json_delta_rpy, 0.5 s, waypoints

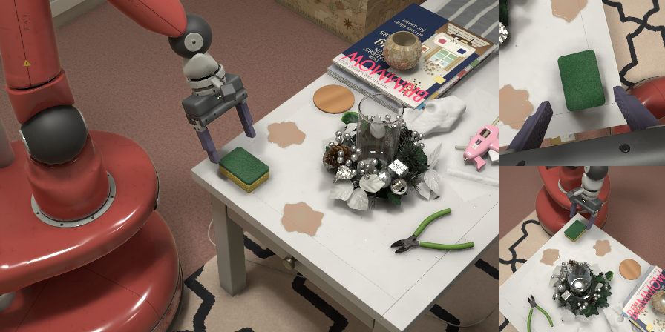R 362 -88 59, 17 -36 -92, -91 -42 0, 82. Camera 77 -1077 1109, 21 65 -73, 94 -34 -3

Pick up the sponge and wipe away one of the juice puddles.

{"arm": {"position": {"x": 12.8, "y": -30.3, "z": -35.4}, "rotation": {"roll": -0.1, "pitch": -0.1, "yaw": 0.2}, "grip": 0.41}}
